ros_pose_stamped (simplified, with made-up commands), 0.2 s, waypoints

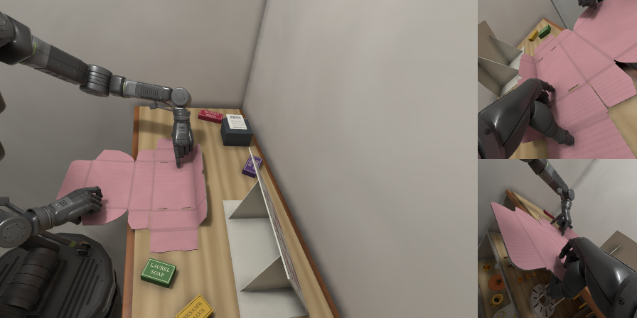R 272 30 19, 29 40 -87, 51 70 49, 24, tips 16 20 106, 17 74 108, 6 44 75, -10 40 66, -22 39 60. L 481 309 24, 1 0 -100, -20 98 -1, 73, tips 15 14 122, 14 -105 124, 6 -43 75, -10 -40 66, -21 -40 59. Base. Camera 576 -462 716, 14 75 -65, 98 -2 19
right_pose: {position: {x: 0.2724, y: 0.0302, z: 0.0185}, orientation: {x: 0.300, y: 0.919, z: 0.242, w: 0.081}}
right_gripper: {position: 0.0241}
right_thumb: {thumb_x: 0.0164, thumb_y: 0.0196, thumb_z: 0.1063}
right_index: {index_x: 0.0166, index_y: 0.0739, index_z: 0.1075}
right_middle: {middle_x: 0.0061, middle_y: 0.0436, middle_z: 0.0747}
right_ring: {ring_x: -0.0101, ring_y: 0.0403, ring_z: 0.0664}
right_little: {little_x: -0.0217, little_y: 0.0392, little_z: 0.0600}
left_pose: {position: {x: 0.4814, y: 0.3091, z: 0.0244}, orientation: {x: -0.102, y: 0.995, z: -0.002, w: 0.005}}
left_gripper: {position: 0.0727}
left_thumb: {thumb_x: 0.0149, thumb_y: 0.0135, thumb_z: 0.1224}
left_index: {index_x: 0.0143, index_y: -0.1048, index_z: 0.1237}
left_middle: {middle_x: 0.0062, middle_y: -0.0435, middle_z: 0.0745}
left_ring: {ring_x: -0.0096, ring_y: -0.0401, ring_z: 0.0660}
left_little: {little_x: -0.0213, little_y: -0.0395, little_z: 0.0591}
base: {forward: 0.0000, left: 0.0000, turn_left: 0.000}

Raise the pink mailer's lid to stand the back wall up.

right_pose: {position: {x: 0.2836, y: 0.0301, z: 0.0680}, orientation: {x: 0.325, y: 0.915, z: 0.225, w: 0.080}}
right_gripper: {position: 0.0239}
right_thumb: {thumb_x: 0.0165, thumb_y: 0.0198, thumb_z: 0.1063}
right_index: {index_x: 0.0167, index_y: 0.0737, index_z: 0.1080}
right_middle: {middle_x: 0.0061, middle_y: 0.0436, middle_z: 0.0749}
right_ring: {ring_x: -0.0101, ring_y: 0.0403, ring_z: 0.0665}
right_little: {little_x: -0.0212, little_y: 0.0386, little_z: 0.0593}
left_pose: {position: {x: 0.4780, y: 0.3122, z: 0.0132}, orientation: {x: -0.102, y: 0.995, z: 0.000, w: 0.002}}
left_gripper: {position: 0.0642}
left_thumb: {thumb_x: 0.0149, thumb_y: 0.0055, thumb_z: 0.1244}
left_index: {index_x: 0.0152, index_y: -0.0942, index_z: 0.1265}
left_middle: {middle_x: 0.0062, middle_y: -0.0435, middle_z: 0.0735}
left_ring: {ring_x: -0.0096, ring_y: -0.0402, ring_z: 0.0661}
left_little: {little_x: -0.0209, little_y: -0.0396, little_z: 0.0592}
base: {forward: 0.0000, left: -0.0002, turn_left: 0.000}
